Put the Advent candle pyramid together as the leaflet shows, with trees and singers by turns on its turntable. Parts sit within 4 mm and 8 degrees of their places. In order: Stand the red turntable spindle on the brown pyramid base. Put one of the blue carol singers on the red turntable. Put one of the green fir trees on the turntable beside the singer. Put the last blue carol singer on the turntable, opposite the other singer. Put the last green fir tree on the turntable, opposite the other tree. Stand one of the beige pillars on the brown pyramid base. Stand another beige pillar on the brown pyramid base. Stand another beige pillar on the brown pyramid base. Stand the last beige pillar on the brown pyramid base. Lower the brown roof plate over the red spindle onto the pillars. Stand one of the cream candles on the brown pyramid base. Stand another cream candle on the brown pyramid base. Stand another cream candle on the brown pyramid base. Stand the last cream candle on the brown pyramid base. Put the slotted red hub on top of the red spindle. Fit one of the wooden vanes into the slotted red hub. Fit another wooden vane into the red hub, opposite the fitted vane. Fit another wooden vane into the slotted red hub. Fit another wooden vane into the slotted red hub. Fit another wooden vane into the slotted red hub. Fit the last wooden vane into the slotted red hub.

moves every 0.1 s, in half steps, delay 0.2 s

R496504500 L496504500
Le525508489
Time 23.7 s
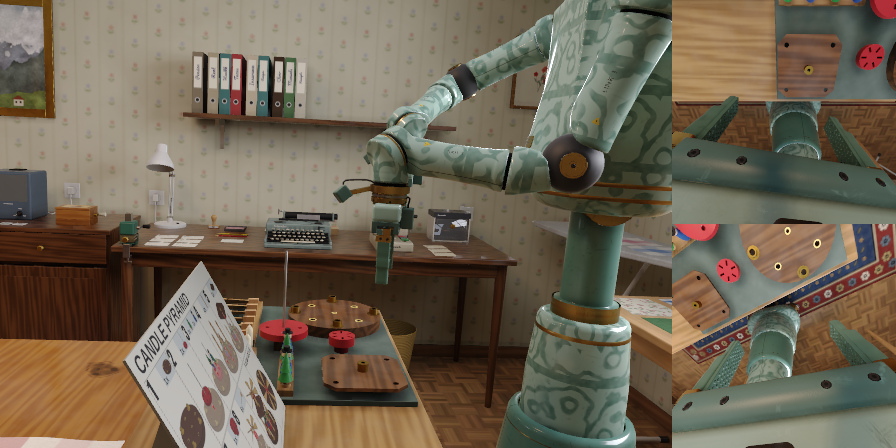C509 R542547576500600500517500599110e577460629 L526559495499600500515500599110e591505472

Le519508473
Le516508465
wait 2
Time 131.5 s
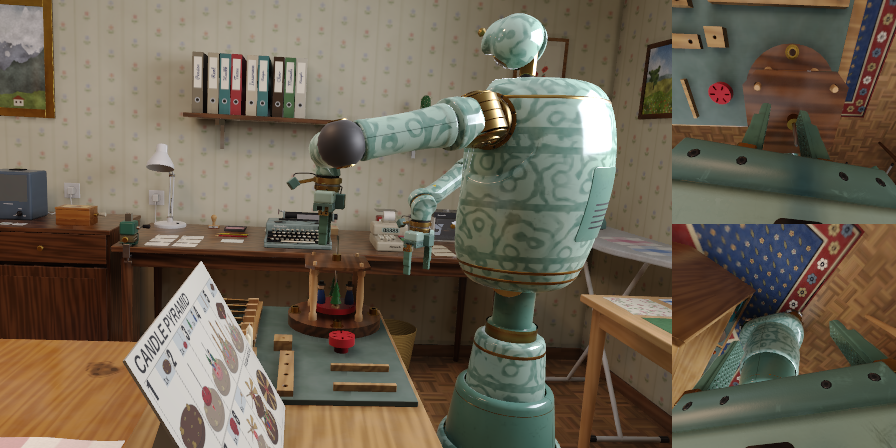C509 R570602683500600500562500578110e621510716 L493562585497600501520500598034e503501514

L437528398508572517500
L441536398510578516500
L450542408514574513500
L454544413515570511500
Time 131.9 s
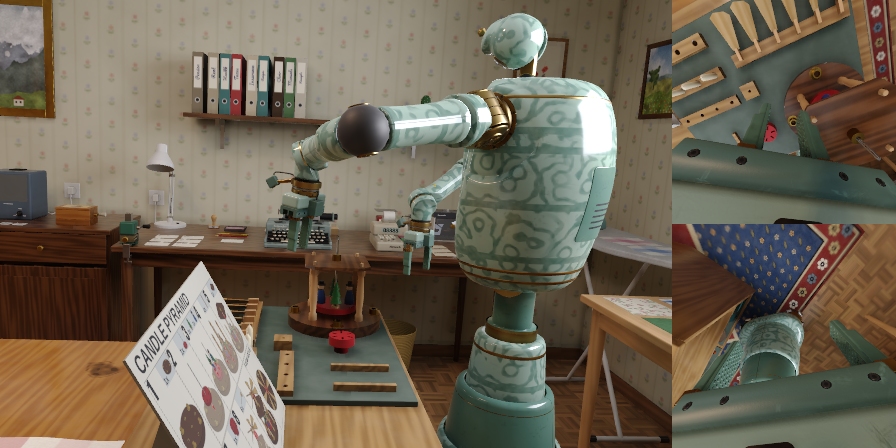C509 R570602682500600500562500578110e621510716 L479566564488599510565500576034e514493496

L454548419516566509500
L456554424515560507500
L454560428515558507500
L455570435514556504500
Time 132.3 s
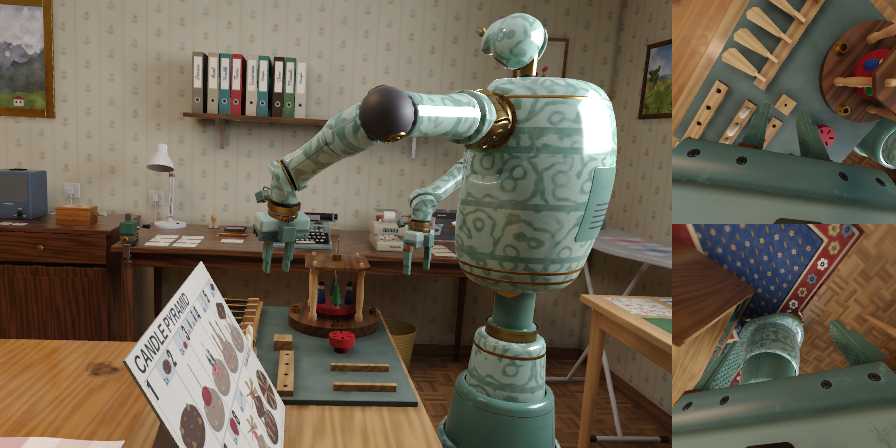C509 R570602682500600500562500578110e621510716 L469575545491596527594499535034e519490492

L461576447512548503500
L475566469508534502500
L488546488504518502500
L494524499501508503500
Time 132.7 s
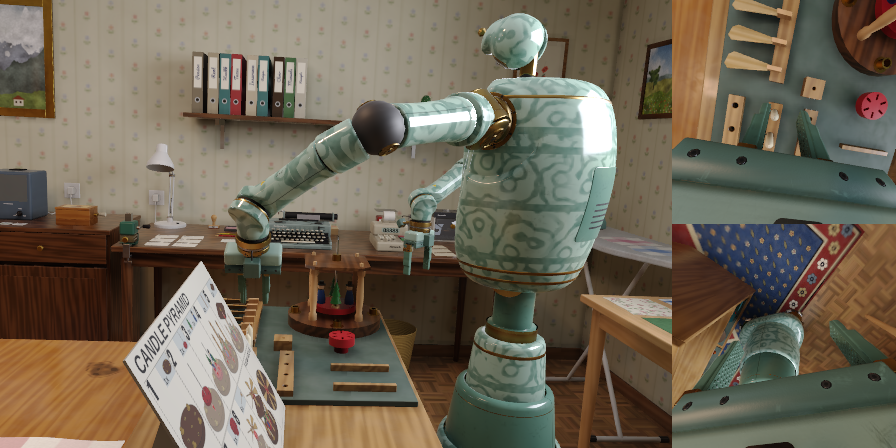C509 R570602682500600500562500578110e621510716 L461590532501592538600500499034e514499498

hold
hold
hold
L497526501501500498496
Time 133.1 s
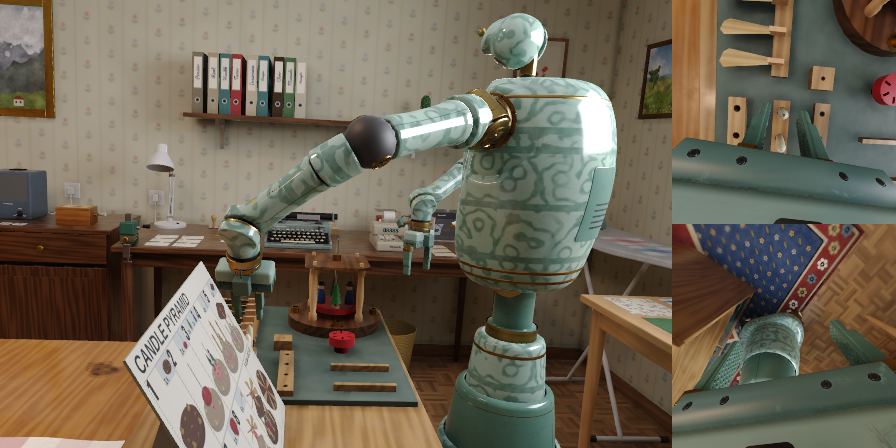C509 R570602682500600500562500578110e621510716 L460594532502592539600501493034e513501499

L500548500501500498490
L499556502
L496548500
L496530500
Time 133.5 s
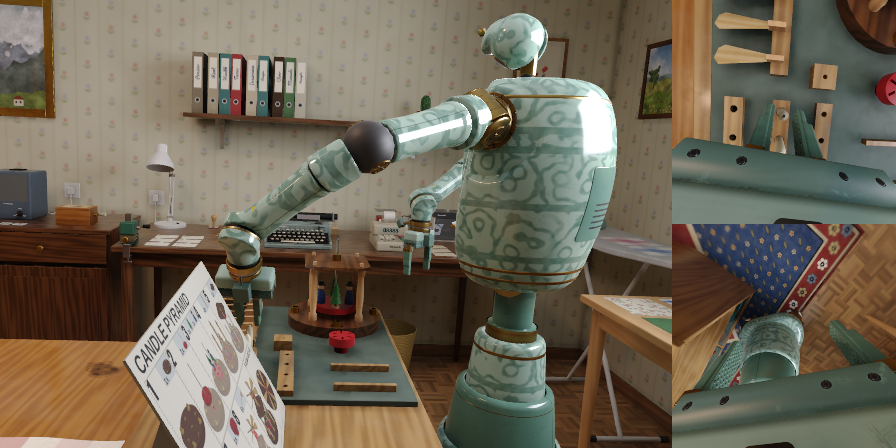C509 R570602682500600500562500578110e621510716 L461600532503592540600500494024e512506503

L497514501497500501476
hold
L496504500500500500500
L496504500
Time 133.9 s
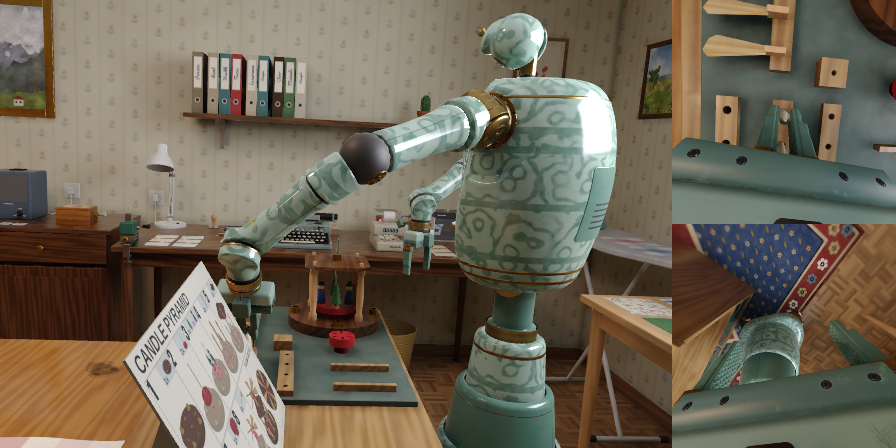C509 R570602682500600500562500578110e621510716 L461604532502592539600500493012e512509504

L497502503
L497488503
L496474500
L496468500
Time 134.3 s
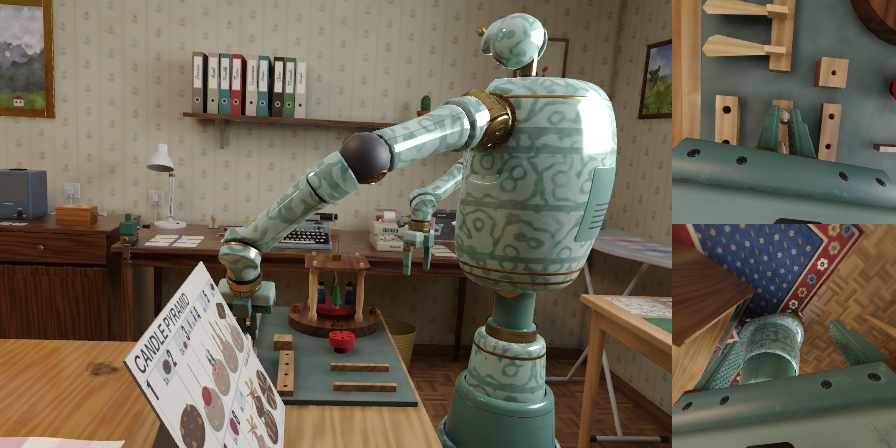C509 R570602682500600500562500578110e621510716 L461604532502592539600500493012e512508503

L498468504501502498500
L500462513500510500500
L506454529500522500500
L515444558501540498500
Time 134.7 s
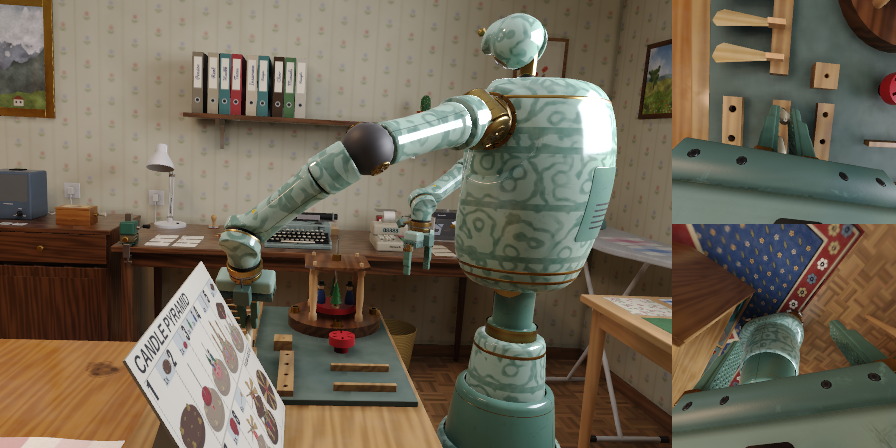C509 R570602682500600500562500578110e621510716 L461596532503592539600500492012e513502500

L524440586501556498500
L529448604501566498500e490482507
L532462612501574498500e478494525
L534476617499578497500
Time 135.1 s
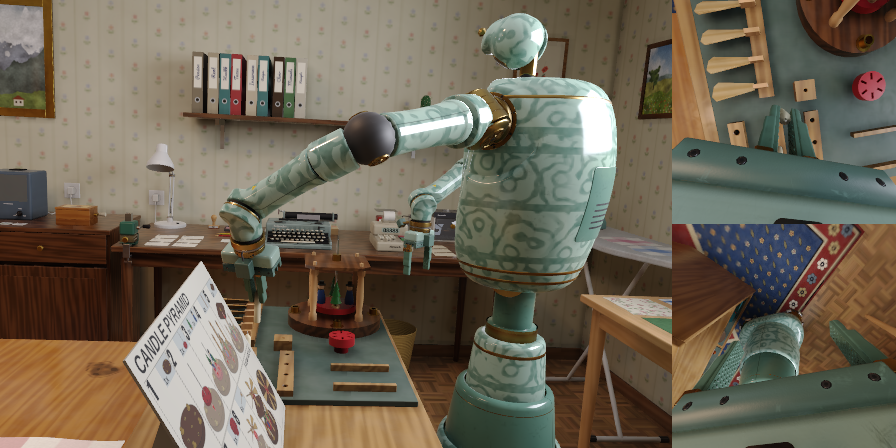C509 R570602682500600500562500578110e621510716 L465584545515592536592501461012e511500502

L534490617498578499500
L532506616500578500500
L533522614501574498500
L527538603500564500500
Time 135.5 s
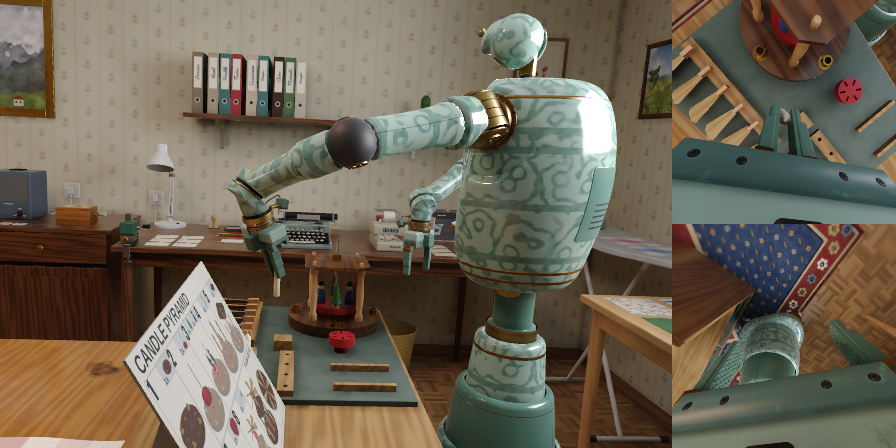C509 R570602682500600500562500578110e621510716 L474579570532592522556500417012e502505517

L523552588500554500500
L513554557500536500500
L505546531502522501500
L499528513501510503500
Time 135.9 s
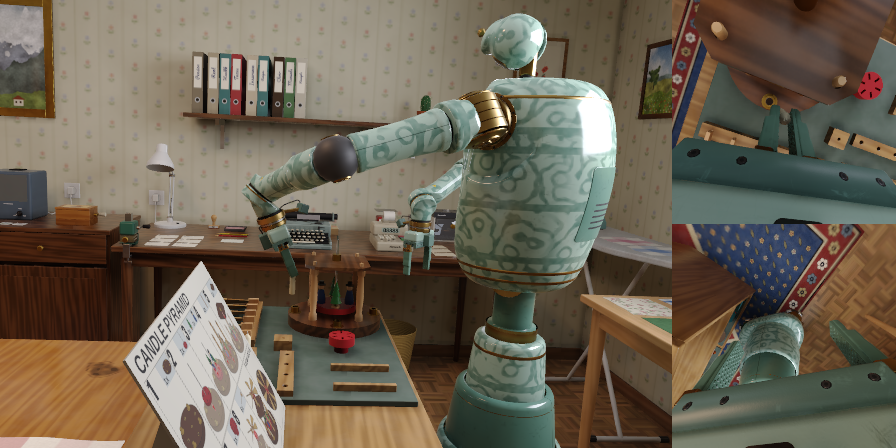C509 R570602683500600500562500578110e621510716 L481587590540592505514500401012e499514538

L496514505
L495506502500500500500
hold
hold
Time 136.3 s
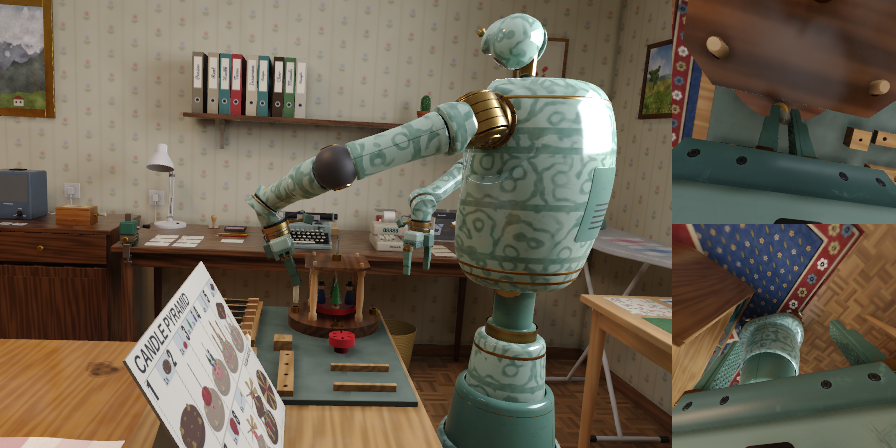C509 R570602682500600500562500578110e621510716 L481591592539592503507500400012e499516540

hold
L495508502
L492512503
L494514504
L495514502
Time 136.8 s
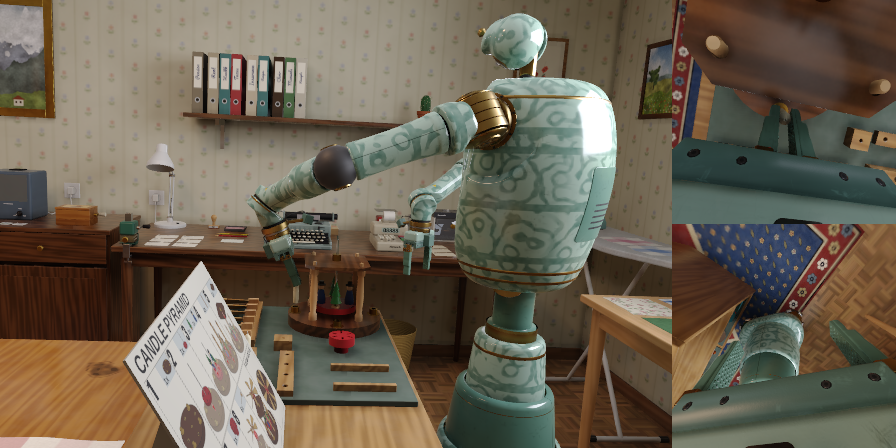C509 R570602682500600500562500578110e621510716 L481592592539592503507500400012e499516540

L495514502
L495516502
L495516502
L495516502
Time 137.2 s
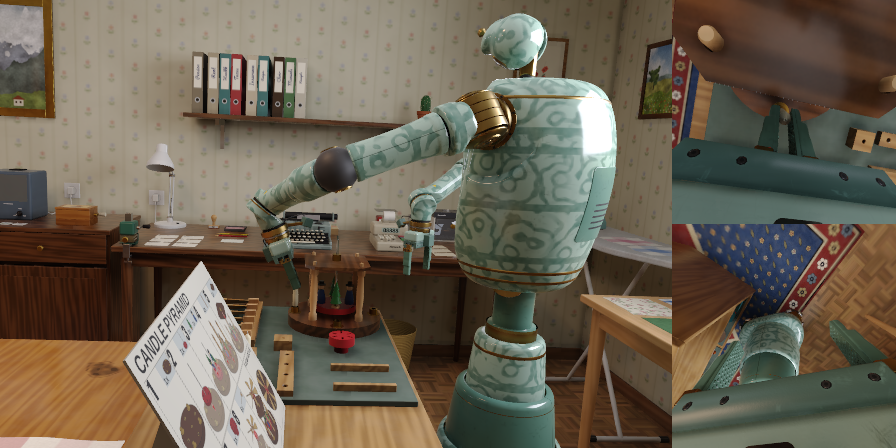C509 R570602682500600500562500578110e621510716 L481594592539592503507500400012e499517541

L495516502
L495516502
L495516502
L495516502
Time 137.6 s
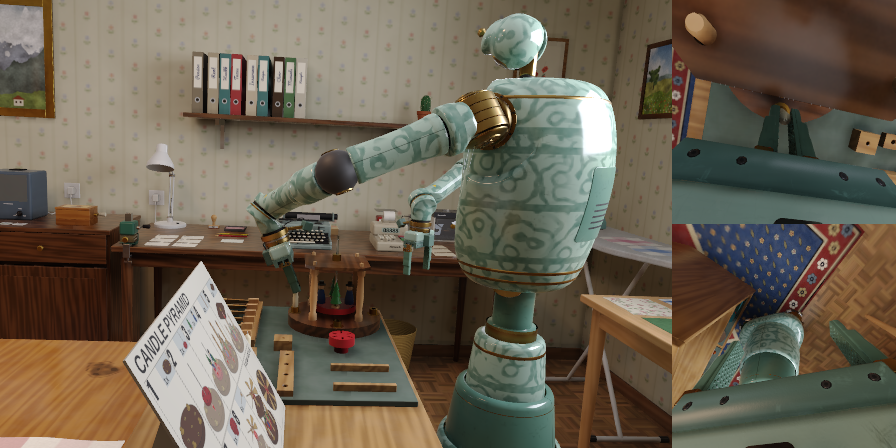C509 R570602682500600500562500578110e621510716 L481596592539592504508501400012e500519542

L495512502499500502500
hold
hold
hold
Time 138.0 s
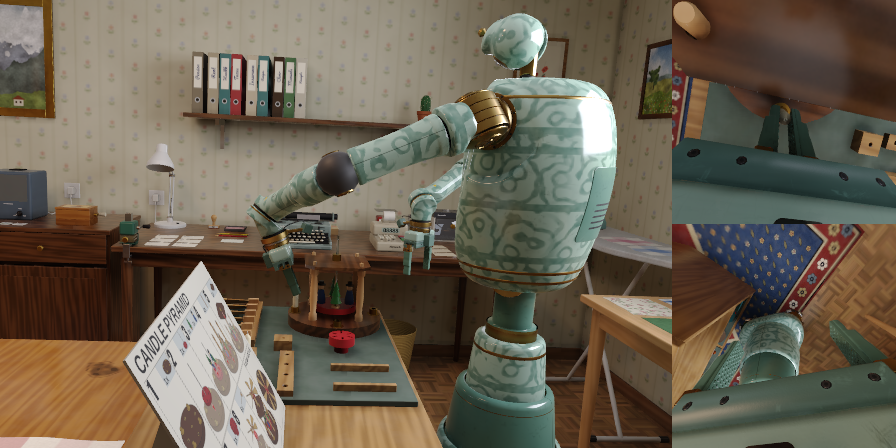C509 R570602682500600500562500578110e621510716 L481597592539592503507500400012e500519542

L493506501
L493504501500500500513
hold
hold
hold
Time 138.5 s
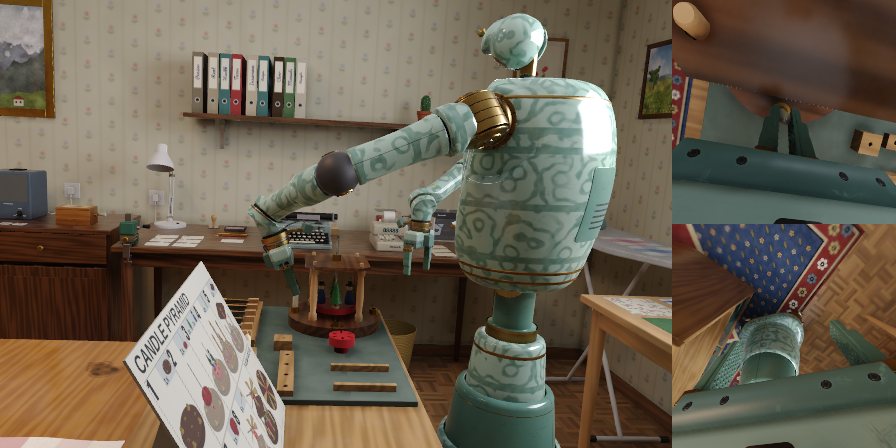C509 R570602682500600500562500578110e621510716 L481597592539592503507501400025e500519542

L492502503
L481488502499496502500
L470472499498490504500
L457458489498480510500
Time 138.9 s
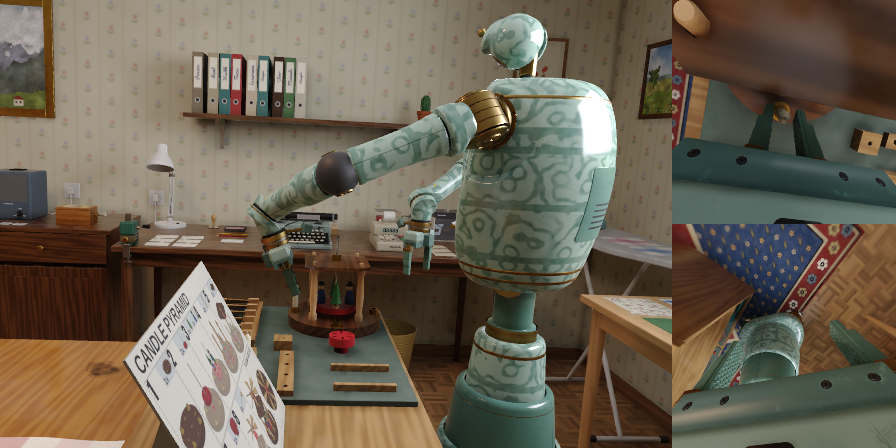C509 R570602682500600500562500578110e621510716 L480596592538592504509500400025e500518542

L449450477497468516500e495448425
L450452451495458520500e503442402
L453458425492448523500
L460468405486438526500
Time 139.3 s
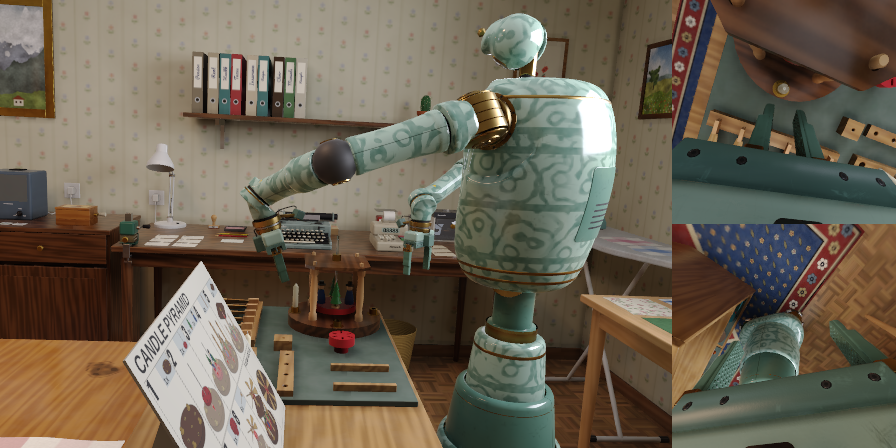C509 R570602683500600500562500578110e621510716 L471585586527596509530500405025e499510532

L468478393481432527503
L475484387478430525500
L478488386475430521504
L480494385471430520500
